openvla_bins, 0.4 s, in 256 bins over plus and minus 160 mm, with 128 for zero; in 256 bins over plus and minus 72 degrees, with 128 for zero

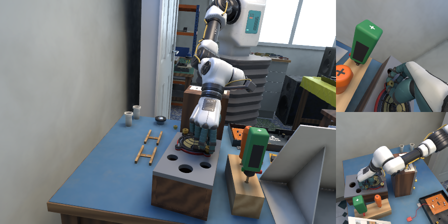R 114 100 653, -6 93 36, -31 33 -89, 0, tips 18 40 121, 27 60 124, 4 48 118, -10 40 61, -21 40 55. Base. Camera 456, 7 -93 -36

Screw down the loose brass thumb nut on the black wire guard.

129 128 127 126 167 143 0 125 111 140 129 137 133 129 141 136 128 128 126 128 129 126 128 128 128
